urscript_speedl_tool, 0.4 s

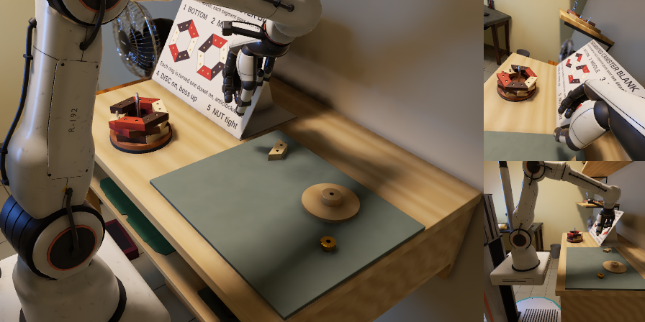R -1 536 1000, -17 99 -5, -27 0 96, 34, tips 21 39 176, 34 94 178, 9 94 177, -14 57 94, -30 56 84. Base. Camera 661, 1 57 82, 100 -2 0

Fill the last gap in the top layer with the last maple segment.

speedl(in_tool([-0.078, -0.044, 0.023, 0.11, 0.00, -0.68]), a=5)
rq_move(192)
set_thumb([0.000, 0.000, 0.000])
set_index([0.000, 0.000, 0.000])
set_middle([0.000, 0.000, 0.000])
set_ring([0.000, 0.000, 0.000])
set_little([0.000, 0.000, 0.000])
set_base([0.000, 0.000, 0.000])
